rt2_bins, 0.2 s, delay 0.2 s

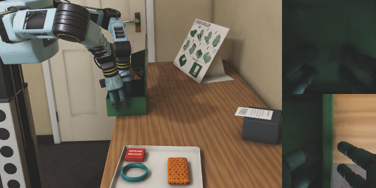R 391 -105 47, 20 9 -98, 6 -100 -8, 23, tips 19 -20 131, 19 19 131, -19 20 131, -19 -20 131. L 395 56 17, 0 0 -100, 3 -100 0, 40, tips 19 28 131, 19 -28 131, -19 -27 131, -19 25 131. Base. Camera 530 -1318 534, -4 94 -34, 100 3 -5

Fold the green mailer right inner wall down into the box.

0 128 128 128 128 128 128 202 128 128 128 128 128 128 128 128 128 128 128 128 128 128 128 128 128 128 170 128 127 128 128 128 128 128 128 128 128 130 129 128 128 128
